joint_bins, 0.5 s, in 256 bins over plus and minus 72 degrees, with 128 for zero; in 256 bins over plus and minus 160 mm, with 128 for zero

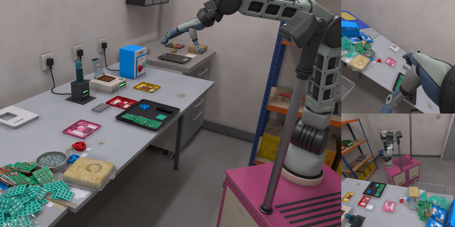R joints -117 6 -35 80 -14 58 44, 342 535 426, -10 17 -98, 69 72 6, 81, tips 13 -31 89, 18 110 90, 3 111 91, -11 111 88, -26 105 71. Camera -606 928 688, 84 -33 -44, -33 -94 7

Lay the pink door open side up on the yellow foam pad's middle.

148 144 130 128 148 110 110 255 128 128 128 128 128 128 128 128 128 128 128 128 128 128 128
